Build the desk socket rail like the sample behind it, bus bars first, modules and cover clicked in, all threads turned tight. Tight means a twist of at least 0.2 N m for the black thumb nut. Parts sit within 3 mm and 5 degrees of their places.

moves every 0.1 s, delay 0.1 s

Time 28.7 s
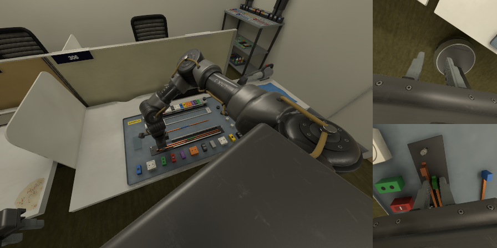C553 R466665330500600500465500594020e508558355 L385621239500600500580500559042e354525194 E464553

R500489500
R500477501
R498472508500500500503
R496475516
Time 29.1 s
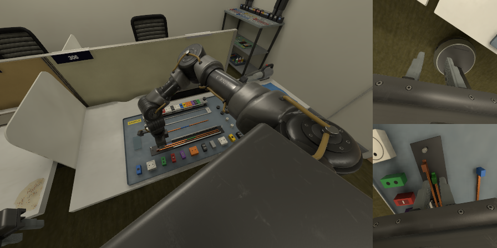C553 R466660330500600500465500594020e509554355 L385621239500600500580500559042e354525194 E464553

R493484526
R490495534
R490501538
R490504536
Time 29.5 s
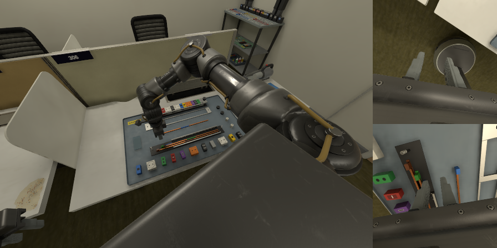C553 R462653343500600500465500594023e511549357 L385621239500600500580500559042e354525194 E464553

R492510529
R495514521
R497510511
hold
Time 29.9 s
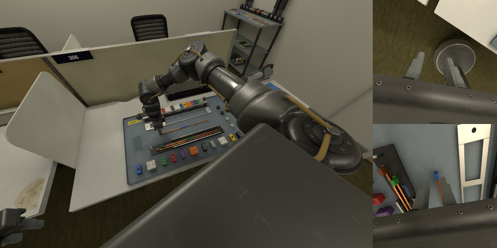C553 R459658354500600500465500594023e510552356 L385621239500600500580500559042e354525194 E464553

hold
R501500499
hold
hold
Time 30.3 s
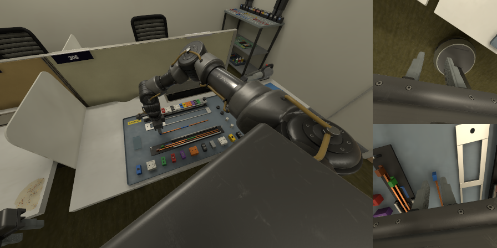C553 R459658355500600500465500594023e509552356 L385621239500600500580500559042e354525194 E464553

R500511500
R499522500
R500522500
R500514500
